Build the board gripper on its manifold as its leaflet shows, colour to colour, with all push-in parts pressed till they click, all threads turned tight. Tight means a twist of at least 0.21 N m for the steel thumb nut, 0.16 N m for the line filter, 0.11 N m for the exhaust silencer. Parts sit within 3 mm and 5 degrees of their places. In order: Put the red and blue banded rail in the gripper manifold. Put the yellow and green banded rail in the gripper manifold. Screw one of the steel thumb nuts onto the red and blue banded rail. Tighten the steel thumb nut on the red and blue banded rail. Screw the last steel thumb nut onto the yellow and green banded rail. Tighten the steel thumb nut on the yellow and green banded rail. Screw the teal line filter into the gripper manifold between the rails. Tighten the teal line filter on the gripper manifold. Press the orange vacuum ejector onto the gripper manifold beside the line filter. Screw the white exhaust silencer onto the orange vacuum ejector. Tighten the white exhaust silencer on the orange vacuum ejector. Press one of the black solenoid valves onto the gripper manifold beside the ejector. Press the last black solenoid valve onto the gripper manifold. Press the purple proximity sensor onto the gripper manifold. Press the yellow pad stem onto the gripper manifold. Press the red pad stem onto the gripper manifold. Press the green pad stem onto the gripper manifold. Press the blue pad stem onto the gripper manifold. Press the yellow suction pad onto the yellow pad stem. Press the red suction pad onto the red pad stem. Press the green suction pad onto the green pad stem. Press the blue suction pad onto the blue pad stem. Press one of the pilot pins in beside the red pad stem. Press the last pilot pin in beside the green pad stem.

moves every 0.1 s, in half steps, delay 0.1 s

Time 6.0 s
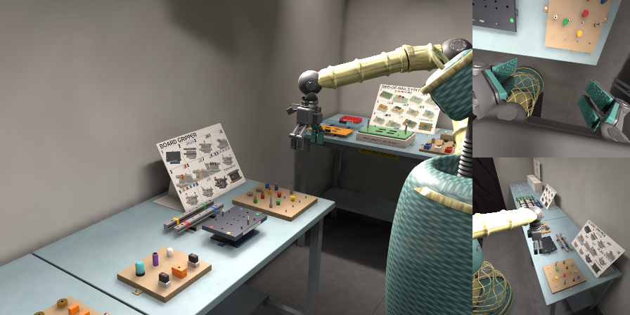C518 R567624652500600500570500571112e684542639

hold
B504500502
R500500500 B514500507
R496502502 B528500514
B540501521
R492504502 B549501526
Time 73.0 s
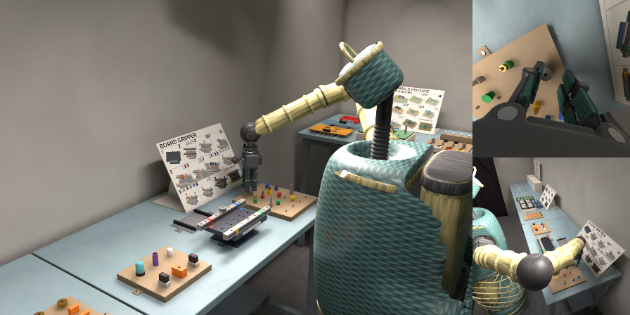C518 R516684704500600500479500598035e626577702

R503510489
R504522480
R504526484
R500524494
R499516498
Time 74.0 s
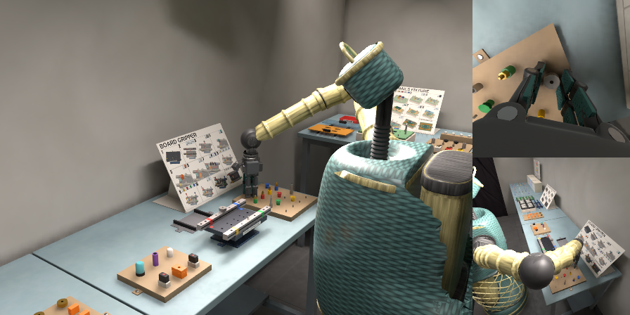C518 R517690701499600500480500598025e624577702

hold
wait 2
R499492498
R499484496
R499476490502494499500
R499470484502486499500e508494498
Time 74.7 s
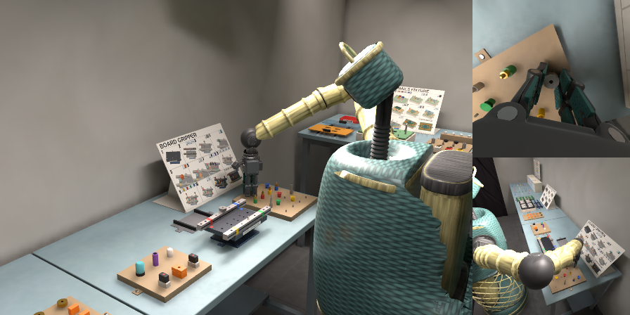C518 R517689701499600500480500598025e625577702

R497466471499476498500
R498468461499470498500
R498470453500464500500
R497472449500462500500
R496474447498464501500e501496497
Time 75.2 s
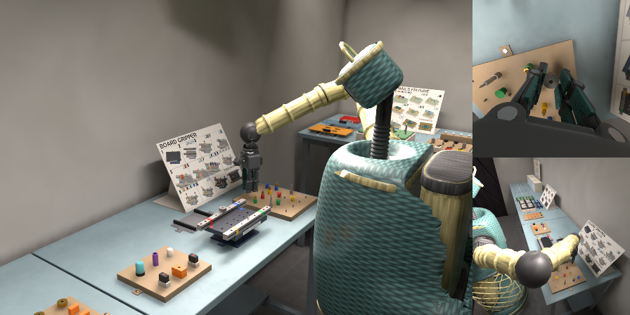C518 R517681693500600501457500590025e626574701

R497478444498464501500e499498498
R498480446500462500500e495496497
R497482444500462500500
R495482443497462499500
R497484444499464498500
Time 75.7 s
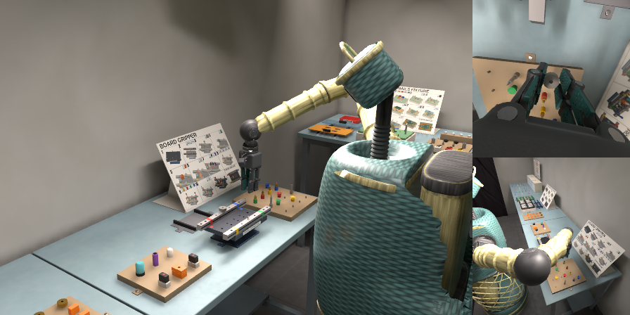C518 R516675678500600501428499570025e625572699

R497484444500464500500
R497486442498462501500e487498498
R497486442498462501500e485500498
R497488444500464500500e484494496
R497488442500462500500
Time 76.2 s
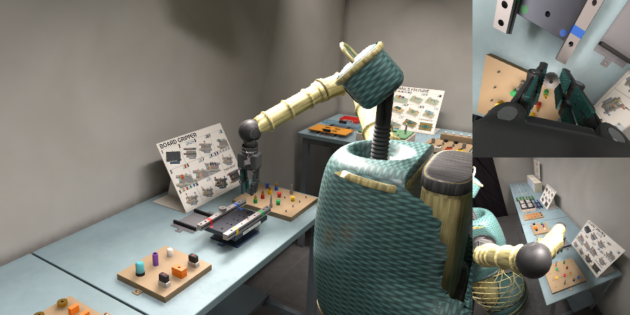C518 R515671663500600500408500540025e621569698

R497488442498462501500
R497490444498464501500
R497492444500464500500
R497492442500462500500e471494494
R497492442497462499500e472498496
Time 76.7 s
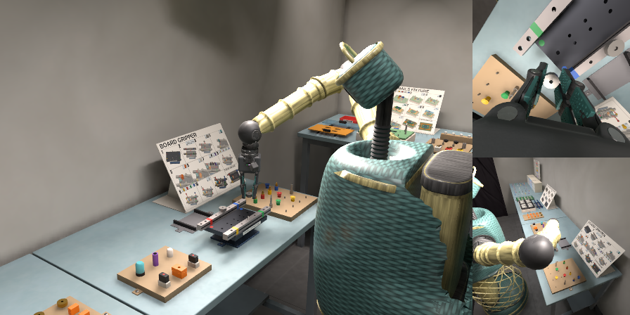C518 R514668647500600501400500506025e615566696

R497494442497464499500e471496494
R497494442500464500500e469494493
R497494442500462500500
R497496442498462501500
R497498444498464501500
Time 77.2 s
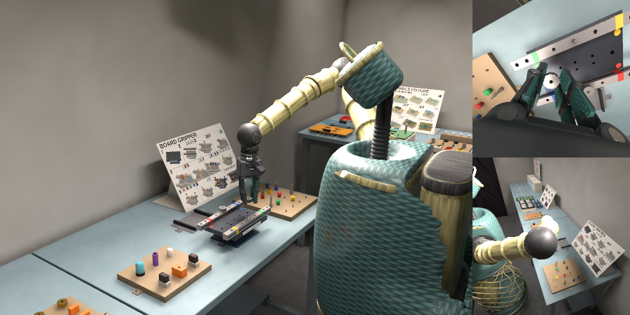C518 R513667631500600501405501470025e605564694

R497500444500464500500
R499504448500464500500
R498506454498464501500e468508497
R499512469498464501500e474516504
R499514482498466501500
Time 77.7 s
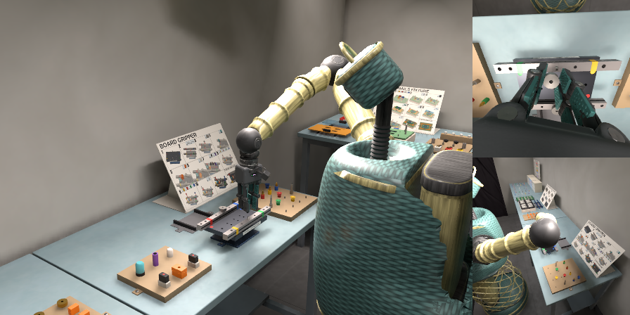C518 R513667617500600501421500439025e595563691

R499514490500476500500
R501512496500486500500
hold
R500502500
R498500501500500500500
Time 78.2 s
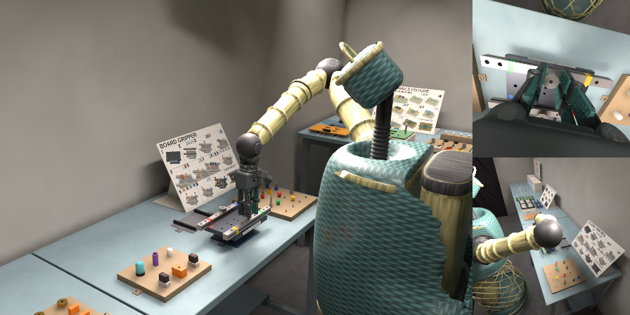C518 R513671614500600500434500425025e592565691

hold
hold
R502502499
R501506497
R499508498
